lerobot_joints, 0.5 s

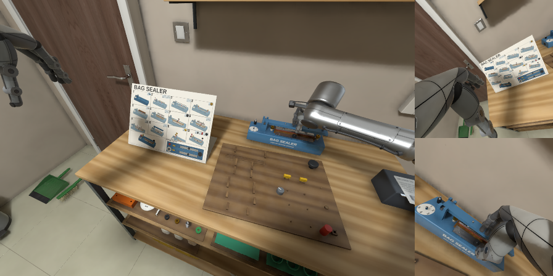R joints 61 65 -61 102 46 -73 71, 743 -355 140, 4 -3 -100, 96 -29 5, 38, tips 14 24 134, 25 78 135, 7 78 135, -11 44 71. L joints 48 112 -12 130 103 -76 48, 473 399 414, 0 0 -100, -100 0 0, 104, tips 9 10 133, 25 -112 135, 6 -113 135, -11 -113 131. Torso joints 658. Base. Camera 139 6 566, 76 5 -65, 6 -100 0
{"right_j1.pos": 60.8, "right_j2.pos": 64.9, "right_j3.pos": -60.6, "right_j4.pos": 101.6, "right_j5.pos": 46.0, "right_j6.pos": -72.7, "right_j7.pos": 71.2, "right_grip.pos": 37, "right_thumb_x.pos": 14.2, "right_thumb_y.pos": 23.8, "right_thumb_z.pos": 134.2, "right_index_x.pos": 25.3, "right_index_y.pos": 77.9, "right_index_z.pos": 135.3, "right_middle_x.pos": 7.3, "right_middle_y.pos": 78.3, "right_middle_z.pos": 135.3, "right_ring_x.pos": -10.9, "right_ring_y.pos": 43.6, "right_ring_z.pos": 71.3, "left_j1.pos": 47.6, "left_j2.pos": 112.1, "left_j3.pos": -12.3, "left_j4.pos": 130.3, "left_j5.pos": 102.7, "left_j6.pos": -76.1, "left_j7.pos": 48.0, "left_grip.pos": 100, "left_thumb_x.pos": 8.8, "left_thumb_y.pos": 10.0, "left_thumb_z.pos": 133.1, "left_index_x.pos": 24.9, "left_index_y.pos": -112.4, "left_index_z.pos": 134.9, "left_middle_x.pos": 6.5, "left_middle_y.pos": -112.6, "left_middle_z.pos": 135.3, "left_ring_x.pos": -11.3, "left_ring_y.pos": -113.3, "left_ring_z.pos": 131.3, "t1.pos": 658.3, "forward.pos": 0.0, "left.pos": 0.0, "turn_left.pos": 0.0}

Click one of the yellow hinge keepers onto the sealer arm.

{"right_j1.pos": 50.5, "right_j2.pos": 71.8, "right_j3.pos": -59.9, "right_j4.pos": 124.0, "right_j5.pos": 38.6, "right_j6.pos": -75.9, "right_j7.pos": 82.2, "right_grip.pos": 37, "right_thumb_x.pos": 14.4, "right_thumb_y.pos": 23.2, "right_thumb_z.pos": 134.1, "right_index_x.pos": 25.2, "right_index_y.pos": 77.8, "right_index_z.pos": 135.3, "right_middle_x.pos": 7.3, "right_middle_y.pos": 78.9, "right_middle_z.pos": 135.7, "right_ring_x.pos": -10.8, "right_ring_y.pos": 43.6, "right_ring_z.pos": 71.4, "left_j1.pos": 47.5, "left_j2.pos": 112.1, "left_j3.pos": -12.4, "left_j4.pos": 130.3, "left_j5.pos": 102.5, "left_j6.pos": -76.0, "left_j7.pos": 48.0, "left_grip.pos": 100, "left_thumb_x.pos": 8.8, "left_thumb_y.pos": 10.0, "left_thumb_z.pos": 133.1, "left_index_x.pos": 24.9, "left_index_y.pos": -112.4, "left_index_z.pos": 134.9, "left_middle_x.pos": 6.5, "left_middle_y.pos": -112.6, "left_middle_z.pos": 135.3, "left_ring_x.pos": -11.3, "left_ring_y.pos": -113.3, "left_ring_z.pos": 131.3, "t1.pos": 658.9, "forward.pos": 0.0, "left.pos": 0.0, "turn_left.pos": 0.0}
